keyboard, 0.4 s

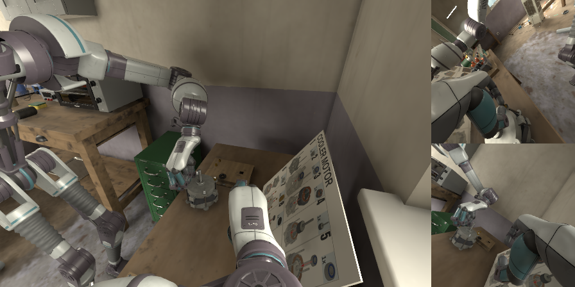R 45 365 295, 7 82 56, 10 -57 82, 19, tips 24 31 133, 25 86 135, 8 54 93. L -115 455 500, 17 98 -7, 43 -1 90, 0, tips 24 -46 133, 27 -70 135, 9 -55 80. Base. Camera 535, -2 51 86, 100 4 0

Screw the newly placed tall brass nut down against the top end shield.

L> a1 s1 e15 thumb -1 7 3 index -1 -8 3
